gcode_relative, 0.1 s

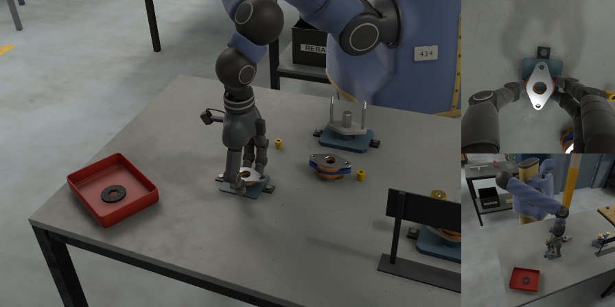R 566 -671 28, -1 1 -100, -82 58 1, 46, tips 0 -34 177, 15 37 179, -15 34 179. Base. Camera 1474 -818 773, -80 10 -59, 19 98 -8

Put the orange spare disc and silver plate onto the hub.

G91 G1 X0.0 Y-0.1 Z0.6 A0.0 B0.0 C0.0 S30.6
